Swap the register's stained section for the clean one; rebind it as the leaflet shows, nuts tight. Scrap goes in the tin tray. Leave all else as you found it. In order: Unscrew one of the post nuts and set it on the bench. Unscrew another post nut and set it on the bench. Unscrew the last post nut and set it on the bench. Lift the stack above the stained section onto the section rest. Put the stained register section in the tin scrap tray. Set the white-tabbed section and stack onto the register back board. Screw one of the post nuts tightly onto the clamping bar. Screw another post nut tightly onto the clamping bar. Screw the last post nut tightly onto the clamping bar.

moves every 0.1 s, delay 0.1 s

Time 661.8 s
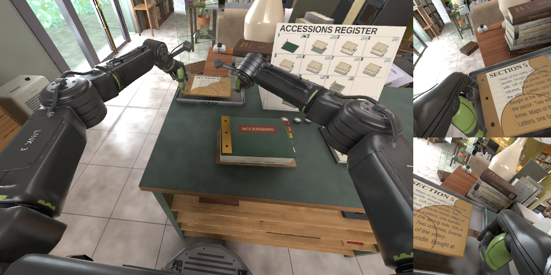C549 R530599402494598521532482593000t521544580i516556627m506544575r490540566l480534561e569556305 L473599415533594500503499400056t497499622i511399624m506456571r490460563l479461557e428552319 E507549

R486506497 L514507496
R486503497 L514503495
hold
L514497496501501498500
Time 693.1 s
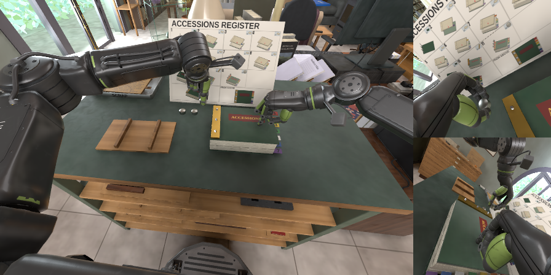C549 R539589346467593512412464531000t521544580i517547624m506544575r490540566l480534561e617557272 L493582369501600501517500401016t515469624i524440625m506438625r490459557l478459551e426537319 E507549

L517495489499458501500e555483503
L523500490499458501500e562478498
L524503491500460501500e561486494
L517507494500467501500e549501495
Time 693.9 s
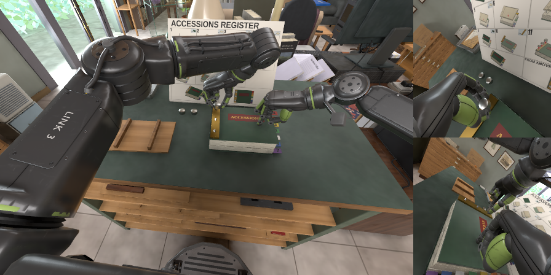C549 R539589346466593512412464532000t521544580i517547624m506544575r490540566l480534561e616557272 L505584363500600500589500455016t515469624i524440625m506438625r490458556l478458551e459533318 E507549

hold
L498501500
L497502500
L498503500
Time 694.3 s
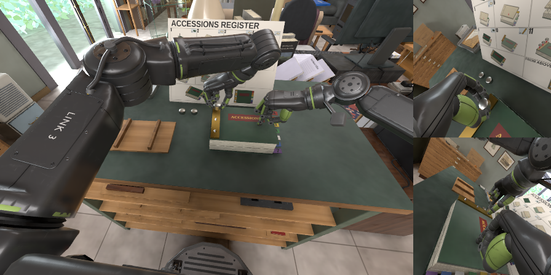C549 R539589346466593512412464531000t521544580i517547624m506544575r490540566l480534561e616557272 L504584363500600500589500454016t515469624i524440625m506438625r490458556l478458551e458534318 E507549

L499504500
hold
hold
L499500499500507499500e494492500
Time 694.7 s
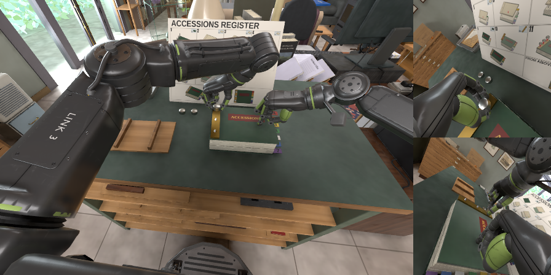C549 R539589346466593512412464531000t521544580i517547624m506544575r490540566l480534561e616557272 L504585363499600500589501454016t515469624i524440625m506438625r490458556l478458551e458534318 E507549

L499500499500516499500e487486500
L499500500499532500500
L499500500499547500500e458490502
L498500500500555499500
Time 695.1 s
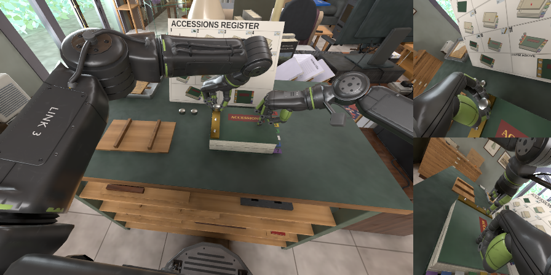C549 R539589346466593512412464531000t521544580i517547624m506544575r490540566l480534561e616557272 L504585363499600500567500426016t515469624i524440625m506438625r490458556l478458551e452530319 E507549

L498500499500556499500
L499500499499556499500
L499500500499554499500
L499500500500551499500
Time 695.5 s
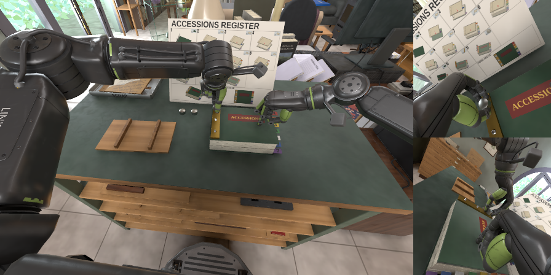C549 R539589346467593512412464531000t521544580i517547624m506544575r490540566l480534561e617557272 L505586363500600500480500402016t516469624i524439625m506438625r490458556l478458551e425532318 E507549

L499500499500548499500e471513495
L499500500500546499500
L499500500500543499500
L499500500499541499500
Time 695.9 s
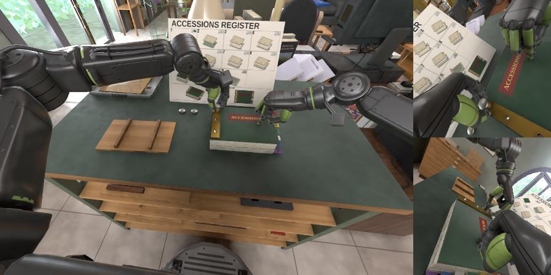C549 R539589346467593512412464532000t521544580i517547624m506544575r490540566l480534561e617557272 L504586363500600501422500437016t516469624i524439625m506438625r490458556l478458551e416539317 E507549

L499500500499542500500e506517504
L499499500500543500500
L499499500501545500500e524515508
L499499500500549500500
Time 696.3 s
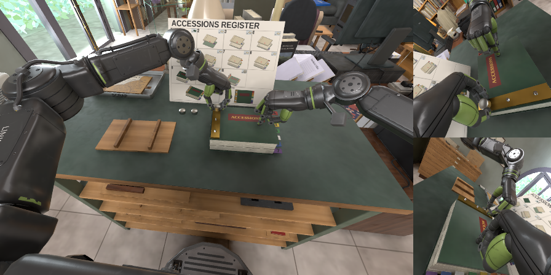C549 R539588346467593512412464532000t521544580i517547624m506544575r490540566l480534561e617556272 L504586363500600500400500496016t516469624i524439625m506438625r490458556l478458551e422546319 E507549

L499499501500549500500
L499499501500544499500e551498506
L499499501501539500500
L499499501501534501500
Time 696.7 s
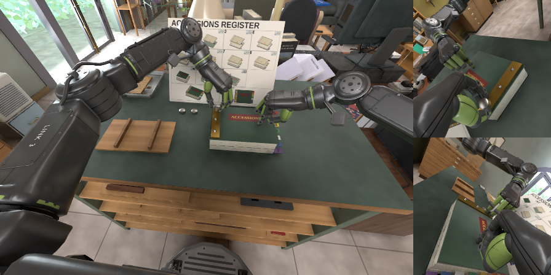C549 R539589346467593512412464532000t521544580i517547624m506544575r490540566l480534561e617557272 L504586363501600499419501559016t516469624i525439625m506439625r490458556l478458551e443547322 E507549

L499499500501520501500
hold
Lt499483495m501506498r500499500
hold
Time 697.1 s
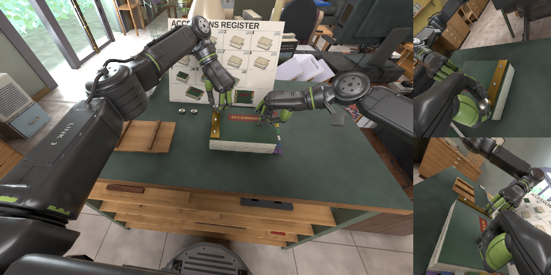C549 R539589346467593512412464532000t521544580i517547624m506544575r490540566l480534561e617557272 L504586362500600500431501572016t516469624i525439625m506439625r490458556l478458551e452545321 E507549

hold
hold
L498499501
hold
hold
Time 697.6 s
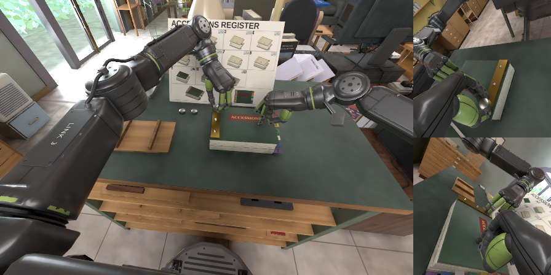C549 R539589346467593512412464532000t521544580i517547624m506544575r490540566l480534561e617557272 L504586363500600500431500572016t516469624i525439625m507438625r490457556l478458551e452545321 E507549

Lt500489497i498507498m500505498
L498499501500498500500t500497499i499502499m500502499
L498499500500492500500t500501500i500499500m500499500
L498499500500484500500t500503500i500497500m500497500
L498500500500471500500t500505500i500496500m500495500
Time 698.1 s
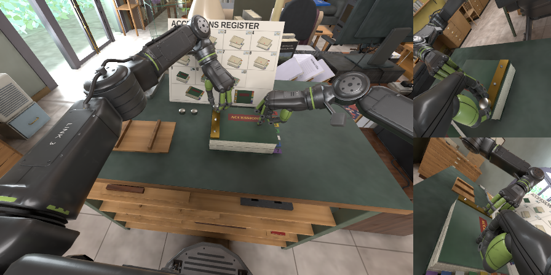C549 R539589346466593512412464532000t521544580i517548624m506544575r490540566l480534561e616557272 L504586363500600500425500566019t515470624i525437626m507436626r490457556l478458551e445546322 E507549

L499500499500461500500e443502497
L499499498500455500500t500502500i500498500m500498500
L500499497500453499500i500498500r500500501l500500501
L500500497500453499500i499498500r500501502l500502504e460484489
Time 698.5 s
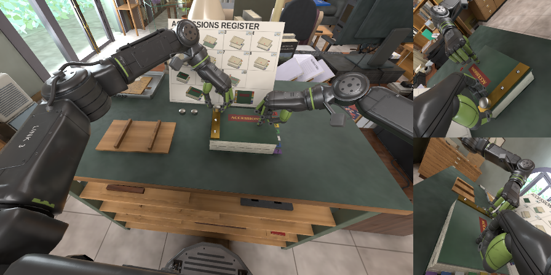C549 R539589346467593512412464531000t521544580i517547624m506544575r490540566l480534561e617557272 L504586363499600500401499514027t515474624i525433626m507432626r490457556l478458551e424546320 E507549

L500500498500456499500i499499500r500502506l501503504
L500499499500459499500r500501504l501501503
L500500499500460499500l500500502e493473493
L500500499500460500500r500500502l500500502
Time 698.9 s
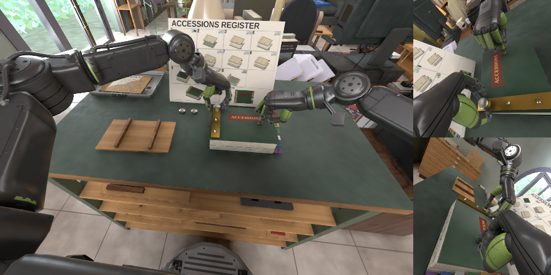C549 R539589346467593512412464532000t521544580i517547624m506544575r490540566l480534561e617557272 L504586363500600500413500451028t515474624i524432626m507432626r490459561l478460555e416535316 E507549

L500499499500460500500e508483499
L501499499500457500500r500500502l501500502e515497504
L501499500500451500500r500500502
L500500501500446500500r500500502l500500502
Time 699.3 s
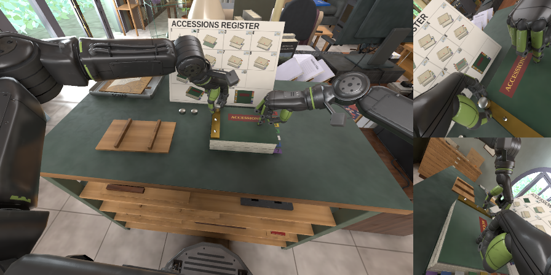C549 R539589346467593512412464532000t521544580i517547624m506544575r490540566l480534561e617557272 L504586362500600500458500409028t515474624i524432626m507432626r490459563l478460557e422530317 E507549

L500499501500445500500r500500502l500500502
L500499501500445500500e551492504
L500499500500444501500r500501501
L500499500499444501500e556500499
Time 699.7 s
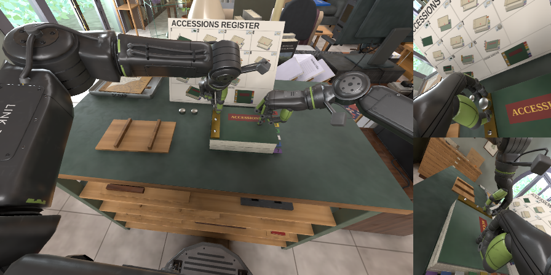C549 R539589346467593512412464532000t521544580i517547624m506544575r490540566l480534561e617557272 L504585363501600501537500407028t515474624i524432626m507432626r490459565l478460559e442528319 E507549

L500500500499443501500l501501500
L500499499499456501500
L500501498499479500500
L498500499
